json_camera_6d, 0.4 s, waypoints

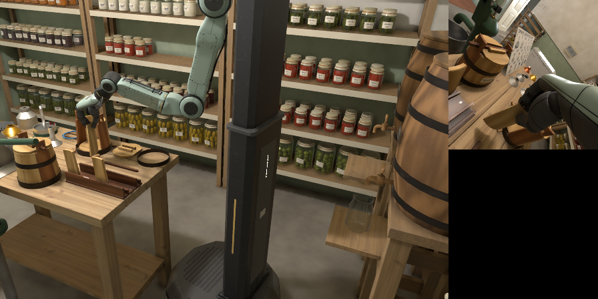R -598 -112 1598, -7 76 64, -97 -21 14, 5, tips 20 43 148, 31 67 150, 8 69 149, -13 51 68. Base. Camera 837, 3 -89 -45
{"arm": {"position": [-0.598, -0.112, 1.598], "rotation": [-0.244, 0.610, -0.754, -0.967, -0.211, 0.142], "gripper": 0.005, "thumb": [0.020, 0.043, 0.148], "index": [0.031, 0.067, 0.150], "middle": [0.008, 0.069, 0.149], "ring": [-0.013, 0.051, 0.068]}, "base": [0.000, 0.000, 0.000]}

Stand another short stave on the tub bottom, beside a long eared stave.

{"arm": {"position": [-0.634, -0.129, 1.639], "rotation": [-0.612, 0.523, -0.593, -0.789, -0.357, 0.499], "gripper": 0.000, "thumb": [0.022, 0.060, 0.142], "index": [0.029, 0.058, 0.147], "middle": [0.007, 0.063, 0.146], "ring": [-0.013, 0.050, 0.068]}, "base": [0.000, 0.000, 0.000]}
